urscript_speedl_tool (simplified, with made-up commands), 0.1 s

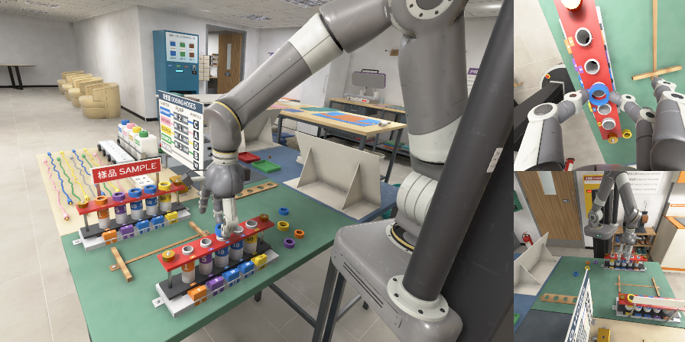R -58 392 595, 0 100 0, -40 0 92, 33, tips 0 -30 175, 30 98 176, 0 27 177, -30 94 176. Base. Camera 1347, 3 37 93, 100 -8 0

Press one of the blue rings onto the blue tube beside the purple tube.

speedl(in_tool([-0.006, -0.001, 0.013, 0.00, 0.00, 0.00]), a=5)
rq_move(224)
set_thumb([0.000, 0.000, 0.000])
set_index([0.000, 0.000, 0.000])
set_middle([0.000, 0.000, 0.000])
set_ring([0.000, 0.000, 0.000])
set_base([0.000, 0.000, 0.00])
